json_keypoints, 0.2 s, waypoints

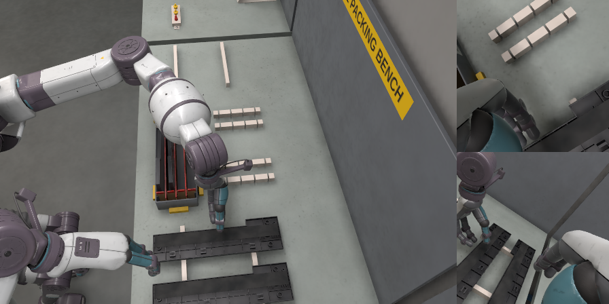R 560 -332 301, 0 0 -100, 100 0 0, 119, tips 21 -14 152, 30 130 154, 6 130 155. L 783 -157 88, 0 -68 -73, 0 -73 68, 38, tips 21 -29 153, 30 -87 154, 5 -87 154. Base. Camera 759 -589 1048, 6 57 -82, 99 -11 0
{"right": {"points": [559.9, -331.6, 420.8, 490.3, -331.6, 300.8, 629.3, -331.6, 300.8], "thumb": [21.3, -13.6, 151.9], "index": [29.9, 129.6, 153.6], "middle": [5.7, 130.3, 154.5]}, "left": {"points": [782.5, -75.8, 176.3, 782.7, -178.7, 108.1, 782.5, -136.3, 68.7], "thumb": [21.3, -29.0, 153.0], "index": [30.3, -87.1, 154.3], "middle": [5.4, -87.5, 154.0]}, "base": [0.0, 0.0, 0.000]}

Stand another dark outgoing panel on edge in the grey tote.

{"right": {"points": [559.1, -331.5, 420.8, 489.6, -331.5, 300.8, 628.6, -331.6, 300.8], "thumb": [21.2, -13.5, 151.9]}, "left": {"points": [781.6, -74.6, 172.2, 781.9, -177.4, 103.9, 781.8, -135.0, 64.6], "thumb": [21.5, -29.3, 153.0], "index": [30.3, -86.3, 154.3], "middle": [5.4, -86.8, 153.9]}, "base": [-0.1, -0.1, 0.000]}
